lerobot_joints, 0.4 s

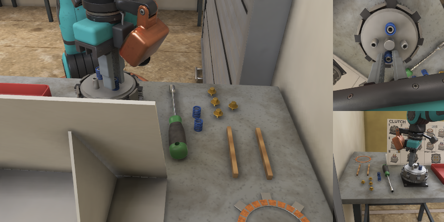R joints -21 -3 110 0 73 -35, 580 199 96, 0 0 -100, -83 56 0, 16. Camera 1064 285 391, -79 2 -61, 3 100 0
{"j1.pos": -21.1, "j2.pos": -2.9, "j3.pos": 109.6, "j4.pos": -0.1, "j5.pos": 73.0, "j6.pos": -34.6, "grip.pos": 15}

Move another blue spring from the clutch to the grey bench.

{"j1.pos": -21.1, "j2.pos": -3.1, "j3.pos": 108.7, "j4.pos": -0.1, "j5.pos": 74.2, "j6.pos": -34.6, "grip.pos": 0}
